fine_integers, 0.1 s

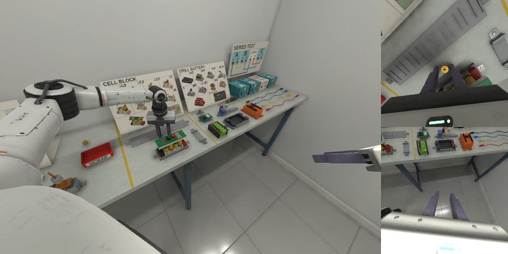R 557 -226 183, 45 36 -82, 63 -77 0, 36. L 522 387 18, 0 0 -100, 49 -87 0, 37. Base. Head 27 40. Camera 146 39 513, 68 35 -64, 46 -89 0
55689,-22563,18259,-26558,-9493,-8386,3575,52226,38652,1780,30378,7876,-23,3707,0,0,0,4729,6964

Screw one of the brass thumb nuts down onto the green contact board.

55688,-22562,18263,-26558,-9493,-8387,3575,52224,38653,1781,30369,7873,-5,7,10,1,-1,4711,6972
